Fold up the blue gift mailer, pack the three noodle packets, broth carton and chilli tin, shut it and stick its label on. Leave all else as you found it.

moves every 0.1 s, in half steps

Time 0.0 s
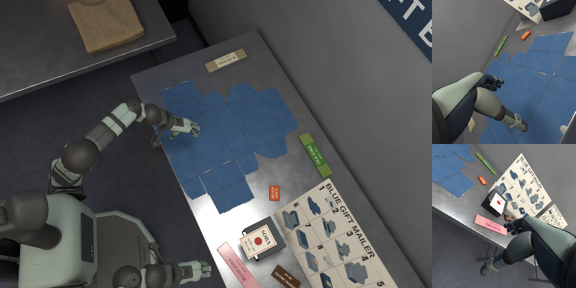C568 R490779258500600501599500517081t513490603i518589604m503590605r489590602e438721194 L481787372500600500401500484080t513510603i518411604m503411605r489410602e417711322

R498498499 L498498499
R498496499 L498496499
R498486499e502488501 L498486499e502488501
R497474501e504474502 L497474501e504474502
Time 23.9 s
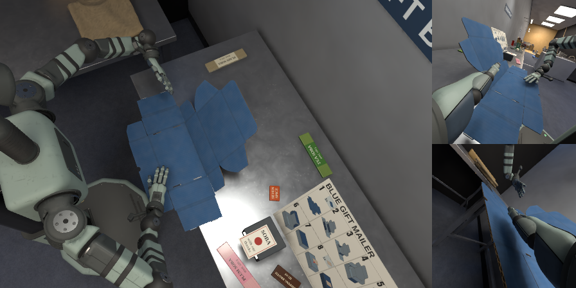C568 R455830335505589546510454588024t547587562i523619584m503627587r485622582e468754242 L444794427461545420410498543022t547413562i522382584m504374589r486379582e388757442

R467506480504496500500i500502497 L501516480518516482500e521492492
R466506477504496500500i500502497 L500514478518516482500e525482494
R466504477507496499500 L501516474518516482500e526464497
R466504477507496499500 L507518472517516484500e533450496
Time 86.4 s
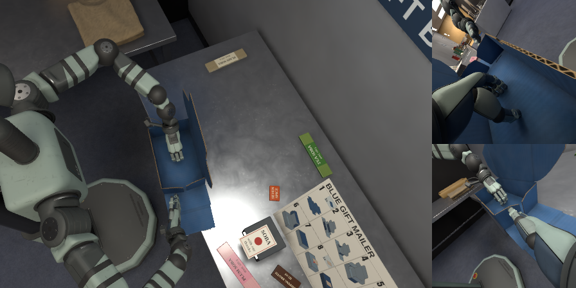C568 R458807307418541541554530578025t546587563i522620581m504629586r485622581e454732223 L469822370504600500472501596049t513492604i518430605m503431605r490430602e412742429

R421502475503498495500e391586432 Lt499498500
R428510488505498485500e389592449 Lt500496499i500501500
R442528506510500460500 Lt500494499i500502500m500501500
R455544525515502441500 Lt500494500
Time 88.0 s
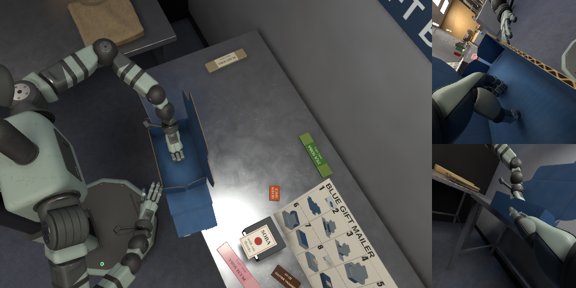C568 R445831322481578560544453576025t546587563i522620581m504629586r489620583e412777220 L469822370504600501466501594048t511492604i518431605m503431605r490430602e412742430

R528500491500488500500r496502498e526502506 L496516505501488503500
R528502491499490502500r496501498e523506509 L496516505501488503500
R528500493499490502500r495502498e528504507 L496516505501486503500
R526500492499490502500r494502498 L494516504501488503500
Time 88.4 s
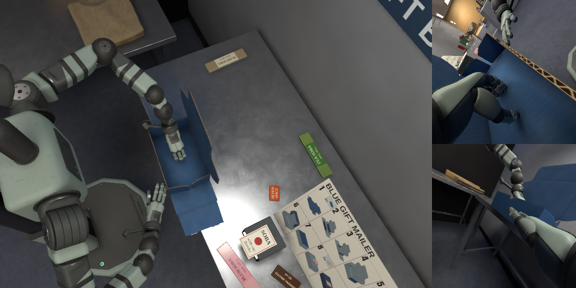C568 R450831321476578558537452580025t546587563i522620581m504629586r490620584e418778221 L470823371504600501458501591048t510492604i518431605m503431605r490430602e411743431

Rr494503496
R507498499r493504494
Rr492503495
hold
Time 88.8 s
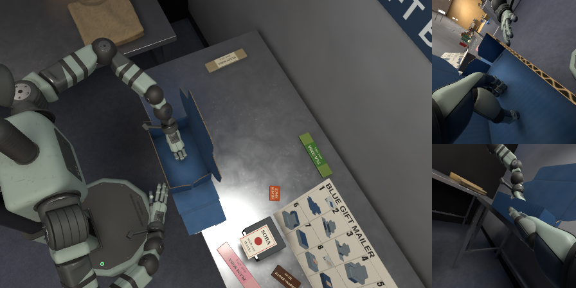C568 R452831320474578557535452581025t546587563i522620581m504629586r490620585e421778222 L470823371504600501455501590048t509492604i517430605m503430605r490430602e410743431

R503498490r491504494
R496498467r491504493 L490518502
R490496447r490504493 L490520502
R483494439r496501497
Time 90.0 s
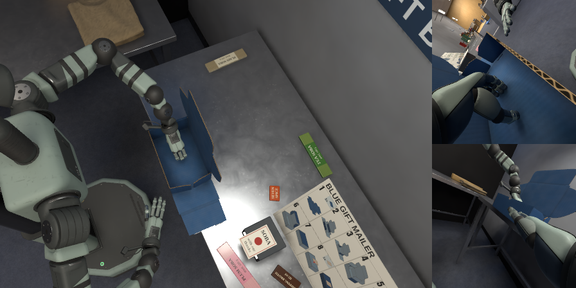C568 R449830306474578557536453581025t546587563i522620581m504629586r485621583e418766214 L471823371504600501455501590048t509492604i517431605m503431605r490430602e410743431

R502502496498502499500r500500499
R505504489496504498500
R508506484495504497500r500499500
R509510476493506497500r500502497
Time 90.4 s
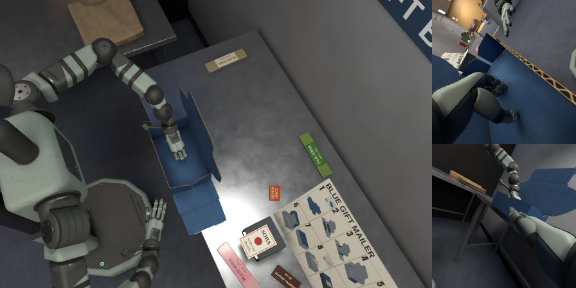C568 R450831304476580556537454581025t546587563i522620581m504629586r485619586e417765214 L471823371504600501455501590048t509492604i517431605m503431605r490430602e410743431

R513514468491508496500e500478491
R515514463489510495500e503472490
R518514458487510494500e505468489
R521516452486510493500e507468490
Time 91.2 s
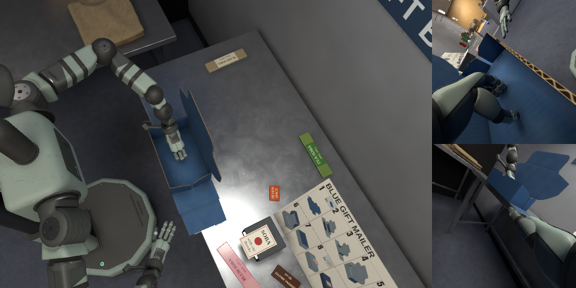C568 R459838283494591541544465583025t546587563i522620581m504629586r486619586e420751210 L471823371504600501455501590048t509492604i517431605m503431605r490430602e410743431

R525506452486506487500e527464500
R525506457487504485500e530464501
R526504464487502485500e535472506
R525504472489502486500e539474507
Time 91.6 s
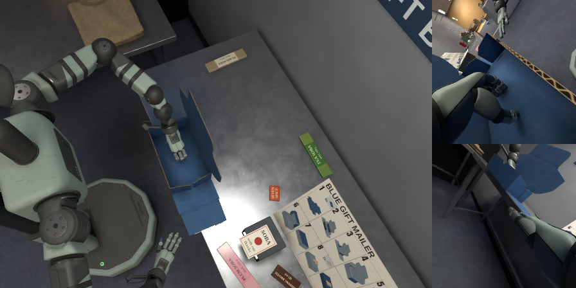C568 R466839273505595532543469585025t546587563i522620581m504629586r486619586e427743210 L471823371504600501455501590048t509492604i517431605m503431605r490430602e410743431

R522504482492500485500e541482511
R518504491494498484500e539490512
R514504498498498486500e541500515
R510506507502498487500
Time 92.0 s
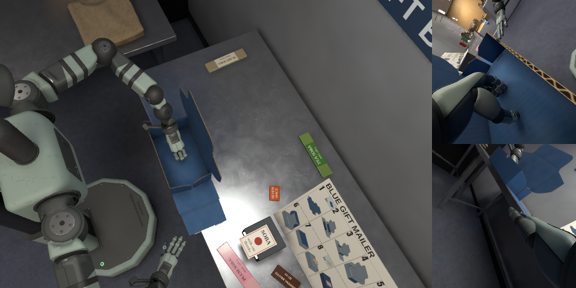C568 R470840270515595529539468586025t546587563i522620581m504629586r486619586e436741213 L471823371504600501455501590048t509492604i517431605m503431605r490430602e410743431

R504506515504498487500
R499506520506500487500e534520521
R494508522509502491500e528526520
R488508525510502494500e518532518
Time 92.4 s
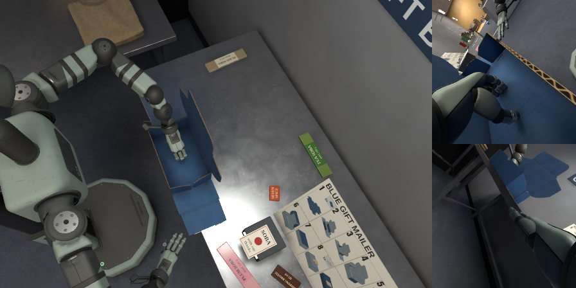C568 R471842275523591533535460585025t546587563i522620581m504629586r486619586e444745217 L471823371504600501455501590048t509492604i517431605m503431605r490430602e410744431

R483508527512502494500e513534515
R477508525513504495500e510540516
R476508522513506495500e505540513
R475506519513508495500e499538511
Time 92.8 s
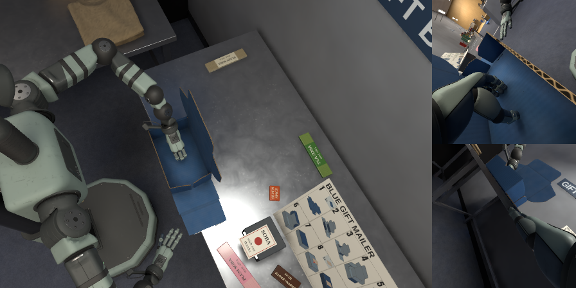C568 R467843280527587541536451579025t546587563i522620581m504629586r486619586e446753220 L471823371504600501455501590048t509492604i517431605m503431605r490430602e410743431

R473504518512508497500e497540512
R475502515512510497500e493536510
R477502511512510499500e490532506
R476502508510510498500e488530506
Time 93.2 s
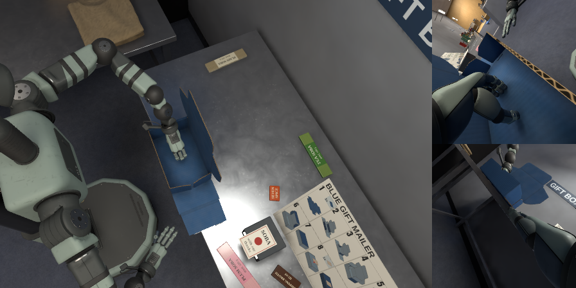C568 R462844284532582548541443571025t546587563i522620581m504629586r486619586e444761222 L471823371504600501455501590048t509492604i517431605m503431605r490430602e410743431

R480500506507508499500e490528506
R482500505507508499500e489522504
R485500504507508499500e487516500
R488500501504506500500e492514503
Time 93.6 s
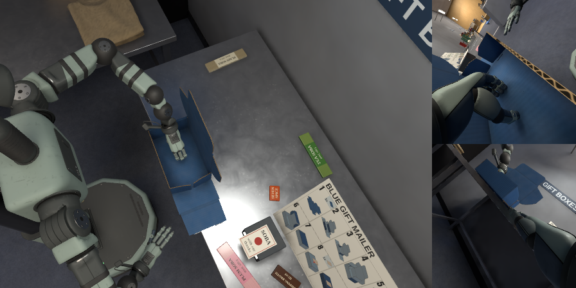C568 R458844285535579550544439565025t546587563i522620581m504629586r486619586e442766223 L471823371504600501455501590048t509492604i517431605m503431605r490430602e410743431

R491500500e496508503
hold
R497498501500502500500
hold
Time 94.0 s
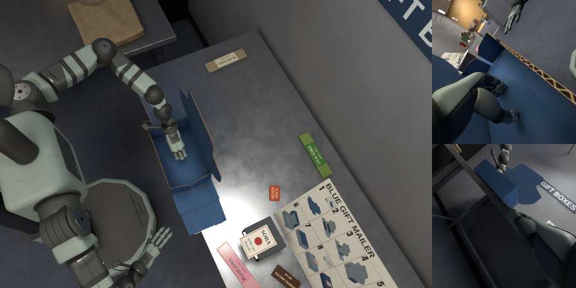C568 R457844285536578551546438564025t546587563i522620581m504629586r486619586e441767223 L471823371504600501455501590048t509492604i517431605m503431605r490430602e410743431

R499500502500500500500
hold
R507500503
R537506515e503496499 L489522504
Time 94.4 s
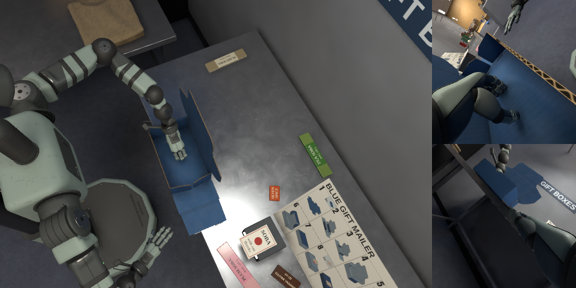C568 R459844285536578551546438564025t546587563i522620581m504629586r486619586e441767223 L471823371504600501455501590048t509492604i517431605m503431605r490430602e410743431

R565512527e509500504
R570508529
R561492529500496500500
R537466515497488501500
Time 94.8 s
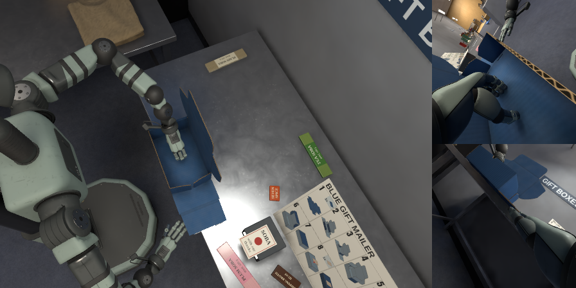C568 R473844291535578551544438565025t546587563i522620581m504629586r486619586e444766225 L471823371504600501456501590048t509492604i518431605m503431605r490430602e410743431

R519442502497482501500
R511430496497476501500
R513426500497470501500m500501499
R525422508500460500500
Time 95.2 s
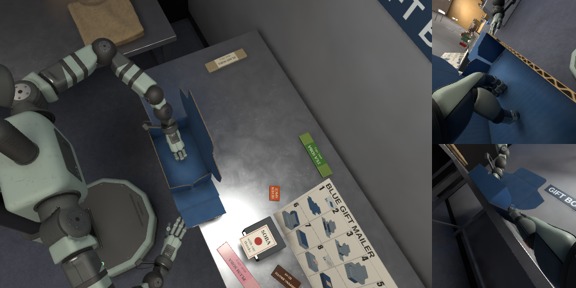C568 R476829291524580555530440574024t546587563i523619583m504628587r486619586e444749218 L471823371504600501455501590048t509492604i518431605m503431605r490430602e410743431

R535418519504452502500
R537422529504450502500m500501498
R534428541502450501500i500502498m500501498
R524438556502456501500i500502498m500501499
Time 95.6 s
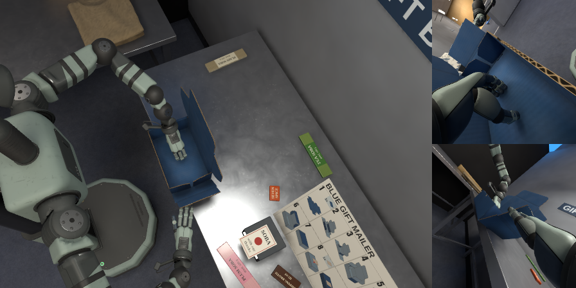C568 R483813298502579561502439579024t546587563i522621581m504628586r486619586e444741217 L471823371504600501456501590048t509492604i518431605m503431605r490430602e410743431

R515448567500462500500i500501499
R506460571500468500500m500501499
R498474570499476502500i500499501
R491488569496484500500m500501498
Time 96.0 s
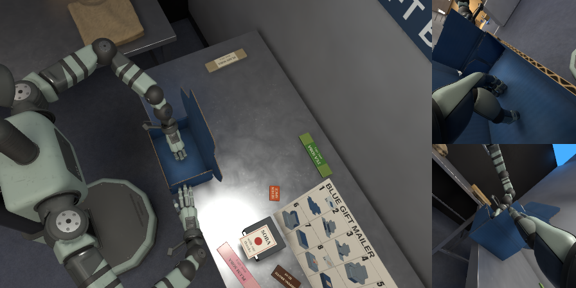C568 R483805313488579560485439578025t546587563i522621581m504629586r486619585e452744222 L471823371504600501456501590048t509492604i518431605m503431605r490430602e410743431

R485500568493490497500m500501499
R478510565488496497500
R479520554482500496500
R484526532470500492500
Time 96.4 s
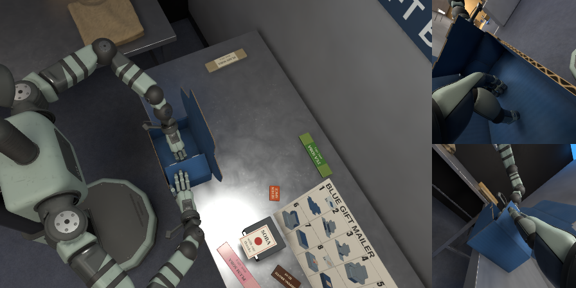C568 R479809325489586550481449584025t546587563i522620582m504630584r486619585e458746228 L471823371504600501456501590048t509492604i518431605m503431605r490430602e410743431

R493528505458500491500
R504518482444500487500e520488518
R510506469440500487500m500499501r499502498
R507500477462500491500m500498502r499501498
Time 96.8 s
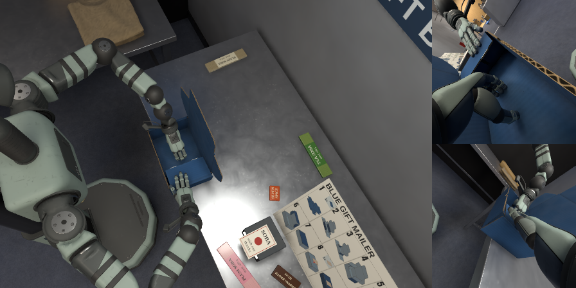C568 R481811321497599516478484596026t546587563i522621581m504631583r486623581e462743232 L471823371504600501456501590048t509492604i518431605m503431605r490430602e410743431

hold
Rr499497502
Rm500497504r499497503
Rm500496504r499499500 L489516504
Ri500498502m500496505r499496502 L488496507
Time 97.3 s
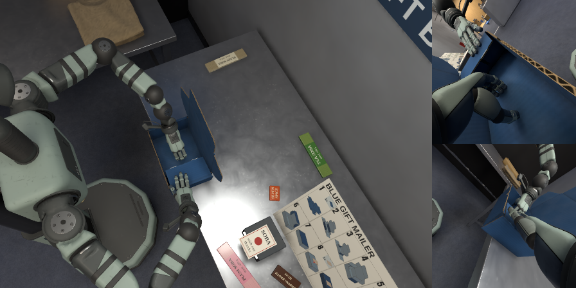C568 R481811320498599514478486597026t546587563i522621580m504631583r485623581e463742232 L470823371504600501455501590048t509491604i517430605m503430605r490430602e410743431

R500506496m500495506r499499499 L487468509
Ri500498503m499496505r499497501 L491426505
Ri500498503m499494506r499498500 L495400497t500501500i500499500
Rm499494507 L499400488503500499500e498446499
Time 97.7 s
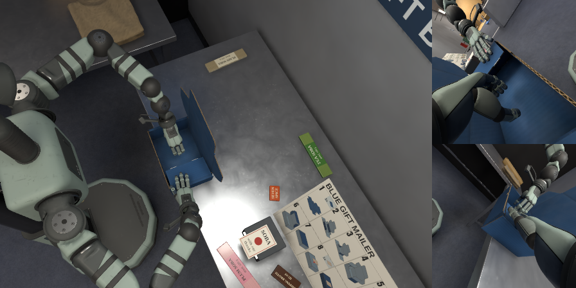C568 R481811320498599514478485596026t546587563i523621581m504631583r485622580e462742232 L469809372503600501456500590047t513490604i518431605m503430606r490430602e408734434

Ri500497503r500498501 L511414477e510456489
L532444451504504497500e537468464
Rm500493508r500499502 L550468428504506495500e561482438
Ri500498502r500501501 L560482416504506495500e567488425
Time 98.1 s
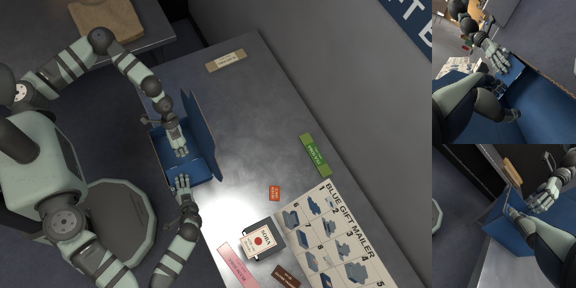C568 R481811320498599514478485597026t546587563i522621581m504630584r485621580e462742232 L475795362505600504458499591048t512491604i518430605m503430606r490430602e415727427

Rr500500502 L561488414506504496500e565492416
L559490418507504495500e558496410
Rm499493508r501499503 L553496426505504494500
Rm499492508 L537520447506502496500
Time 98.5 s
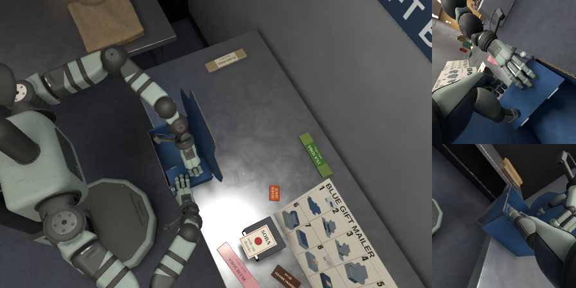C568 R481811320498599515478485596026t546587563i523621581m504630584r485622581e462742232 L489794344509599508461496592048t512491604i518430605m503430606r490430602e427725408

Rr501499502 L521542470506500501500
L508550488506500501500
R496506498495500502500m500492508r500499501 L502550496506500501500
L501546503505500503500
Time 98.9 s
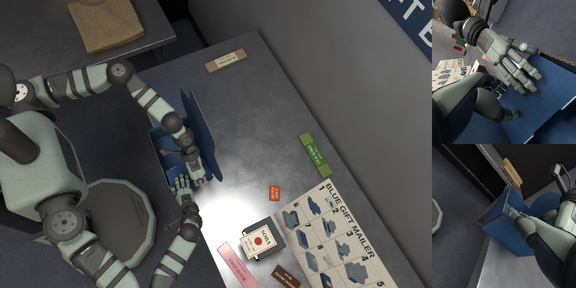C568 R481811320497599514478485596025t546587563i522620581m504630585r485622581e462742232 L492804339508599513461491592048t512491604i518429605m503430606r490430602e431730399

Rm500492509 L500548504
Ri500501500m500493507r500499501 L499550506504500502500
R499502502i500501499 L498550508
Rm500502498r500500499 L498544504
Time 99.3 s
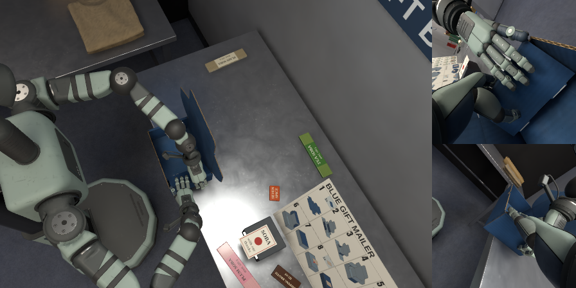C568 R481812319497599513479487597021t546587563i522620582m503622593r485621582e463742232 L492813340506599516461488591049t512492604i518430605m503430606r490430602e433735395

Rm500506494r500501499 L497534501
Ri500501499m500507493 L497518501t501499500
Lt501498500
hold
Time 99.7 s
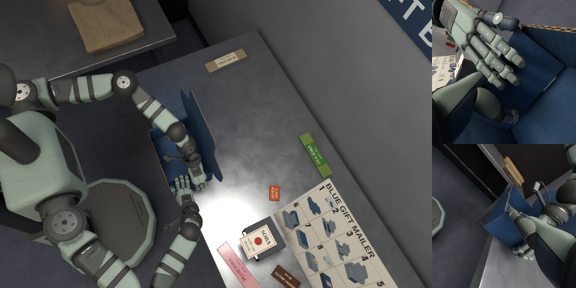C568 R481812320497599512478487597024t546587563i522620581m503627587r485622581e463742233 L493818340506599516461488591050t512492604i518430605m503430606r490430602e433737395

L497500501
R497496501 Lt500499500i500503500m500503499r500502500
R495492496 L498500499i500506500m500506499r500505500
R495488491 L499500497
R495486491 Li500505500m500505500r500505500
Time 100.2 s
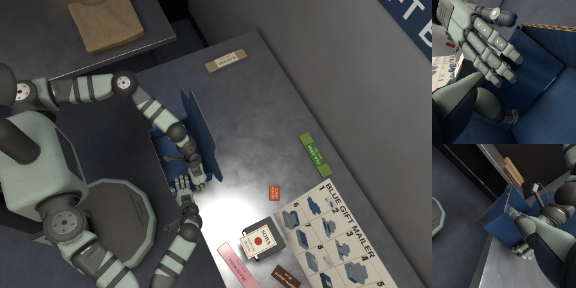C568 R481811319497599513479487597025t546587563i523621581m503629586r485622582e462742231 L493819340506599516461488591045t512492604i518434605m503435605r490434602e433738394

R494486490 L499498497i500505500m500504500r500505500
R492490489504506500500 L499498497t500499500m500504500r500505500
R492494489509510500500 L499498497i500504500m500504500r500505500
R487502489513516502500 L497498496i500504500m500504500r500505500
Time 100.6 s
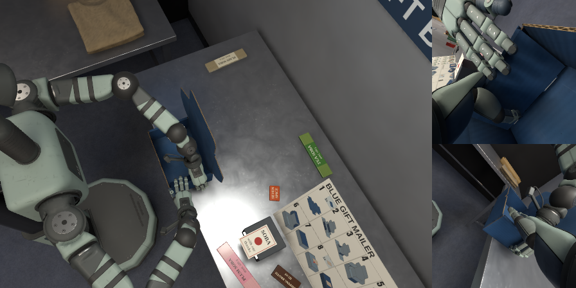C568 R480809316498599516482484597025t546587563i523621581m503629586r485622582e458741228 L493818339506599516461488591042t512493604i518439605m503439605r490440602e433738394

R485508490514524502500 L497498496i500504500m500499500r500505500
R485512490517526501500 L499498497t501488499i500504499m500502499
R486510493519524502500 L499498497t502469495i500512497m500506498r500503499
R491504496511516501500 L499498497t504455485i499520492m500512496r500506498
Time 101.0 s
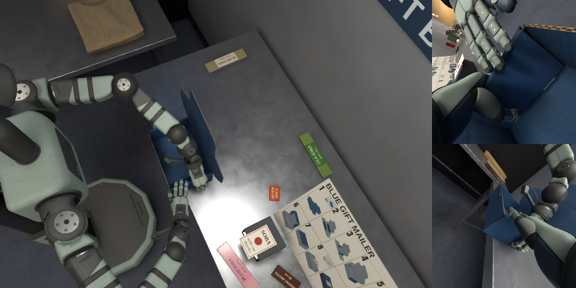C568 R477811315500596529500471596025t546587563i522621581m503629586r485622582e451741221 L493818338506599516461488591031t513486604i518443605m503442604r490443602e433738393

Lt504461484i499522491m500511496r500508498
R499500502501500498500 L498498499t504465483i499527488m501515495r500506498e503508495
L499498497t504467484i500527488m501515495e501510494
Li500527488m501514496r501504499
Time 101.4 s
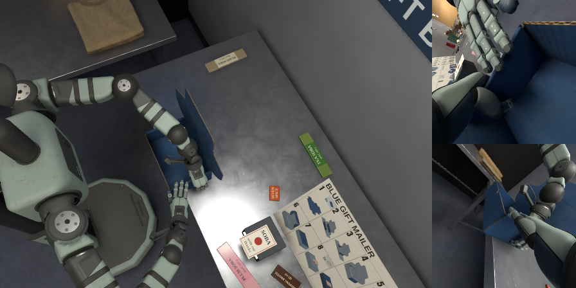C568 R477811315501595530502470595025t546587563i522621581m503629586r485622582e450741221 L494818338506599515461488591003t514468600i517452602m504452602r490450600e433739392

Lt503475487i499524489m500511497r500502500
Lt503473485
Lt503470483i499524487m500512495r500501500
Lt503467482i498525487m500512495r500502500
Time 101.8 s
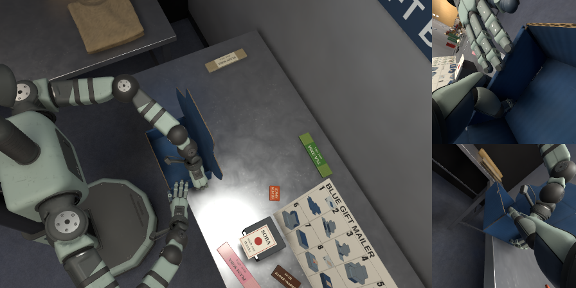C568 R477811314501595530502470595025t546587563i522621581m503629586r485622582e450741221 L494818337506599515461488591003t514470602i517454604m504454603r490452600e433739392

hold
R496498500 L496498503
L496496505t503466480i498525485m500513493r500502500
hold
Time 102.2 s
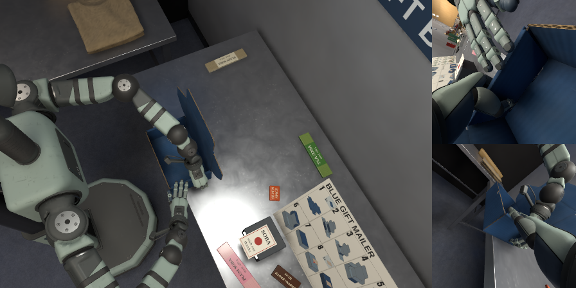C568 R477811314501595530502470595025t546587563i522621581m503629586r485622582e450741220 L494818338506599515461488591003t514471603i518455605m504455604r490453600e433739393

hold
R497500501
R497506501 L497500501t502471485i499519490m499511494r500501500
R497514501 Lt500478490i499514493m499509495r500500501
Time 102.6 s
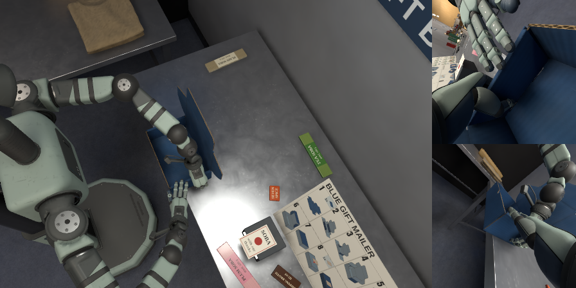C568 R477812314501595530502470595025t546587563i522621581m503629586r485622582e450741221 L494818338506599515461488591003t514471603i517455605m505455604r490454600e433739393

R497516501 L497500501t499486495i499510496m499507497r500499501
R496518500 L497500501t499490497i500508497m500506497
R496520500i500499501 Lt498492498i501507498
R496522500m500497504 Lt498494498i501506498m500505497
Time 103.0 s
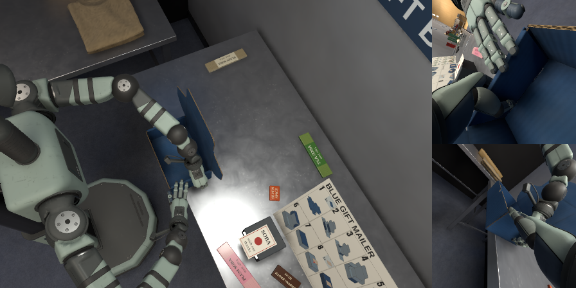C568 R477814315501595532502468595028t546587563i522623578m503632581r485623581e451742221 L494819338506599515461488591005t513473604i517455605m504455604r490454601e433739393

R496526498i500497504 Lt498495498i500504498m500504498
R496528498i500496505m500496505r500499501 Lt498495499r500499501
Rm500493508 Lt499496499m500503499
R495520497i500493508r501498502 Li500505498m500502499
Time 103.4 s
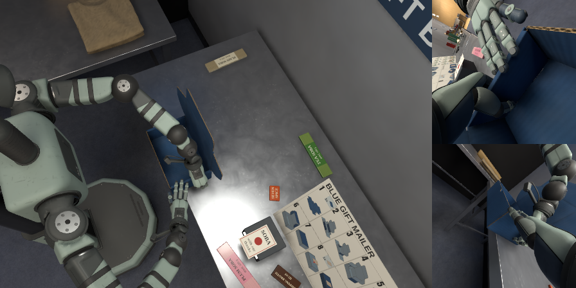C568 R477816315502594534502466594031t546587563i523626574m504635577r484624579e451743222 L494819338506599515461488591006t512473604i517454605m504455604r490453602e433739392

Rr501497504 Li500505499
Ri500493509m500491511r501496505 Lt499496499r500501500
R495514496i499492510m500490512r502496505 Lt499495499m500503499
R496498489i499492511m499490513r502495506 Lt499493498i500506497m500503498
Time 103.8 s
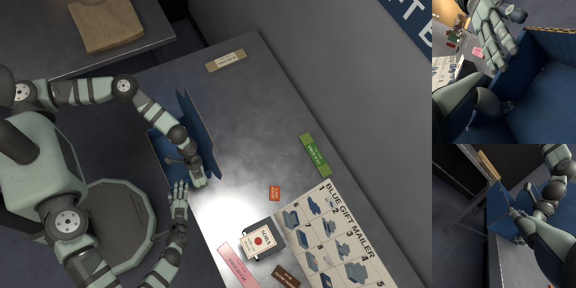C568 R477816315502594535502465594030t546587563i523625575m504634578r484624579e451743222 L494819338506599515461488591006t512474604i517455605m504455604r490453602e433739392

R496484480i499491511m499489514 Lr500501499
R499486466490496502500m499490512r502497503 Lt499491498i500507498m500505499
R500502458493492501500i500491509m500489512r500501499 Lm500504499
R499528471r499502497
